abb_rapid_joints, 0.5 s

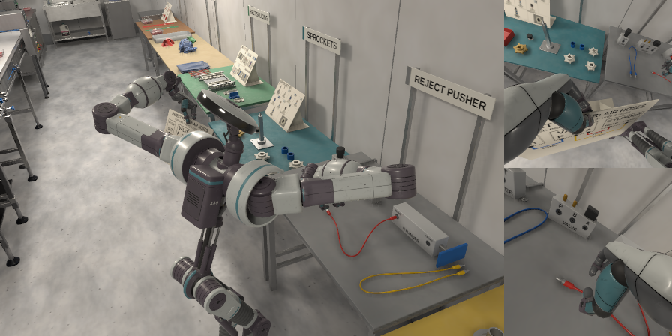R joints 119 45 -118 136 -134 92 -53, 550 -152 60, 0 -1 -100, 87 -50 0, 17, tips 24 32 133, 25 85 135, 9 54 93. L joints 83 119 -57 100 134 -90 6, 321 644 361, -42 -57 -71, -86 0 50, 0, tips 20 -48 152, 27 -65 154, 6 -66 154. Torso joints 485. Base. Camera -732 -1092 1240, 55 66 -51, 74 -67 -6
T_ROB_R: MoveAbsJ [119.5,44.6,-118.4,135.6,-134.0,92.0,-53.1], vmax, fine, tool0;
T_ROB_R: g_MoveTo 17.2;
T_ROB_R: Set_thumb [23.6,31.9,132.8];
T_ROB_R: Set_index [25.4,84.6,135.0];
T_ROB_R: Set_middle [8.8,54.5,92.6];
T_ROB_L: MoveAbsJ [83.3,118.7,-57.4,100.2,133.7,-89.5,6.2], vmax, fine, tool0;
T_ROB_L: g_MoveTo 0.0;
T_ROB_L: Set_thumb [20.4,-48.0,152.4];
T_ROB_L: Set_index [27.4,-64.5,154.4];
T_ROB_L: Set_middle [5.7,-66.3,154.1];
Set_torso [485.4];
Set_base [0.0,0.0,0.0];

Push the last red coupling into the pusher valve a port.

T_ROB_R: MoveAbsJ [119.3,44.8,-118.5,135.7,-134.6,91.7,-52.9], vmax, fine, tool0;
T_ROB_R: g_MoveTo 17.6;
T_ROB_R: Set_thumb [23.9,31.4,132.9];
T_ROB_R: Set_index [25.3,85.2,135.5];
T_ROB_R: Set_middle [8.8,54.5,91.8];
T_ROB_L: MoveAbsJ [83.1,118.7,-57.2,100.2,133.6,-89.7,6.4], vmax, fine, tool0;
T_ROB_L: Set_thumb [26.4,-80.8,136.6];
T_ROB_L: Set_index [28.8,-43.7,144.3];
T_ROB_L: Set_middle [6.6,-54.4,148.1];
Set_base [0.1,0.0,0.0];
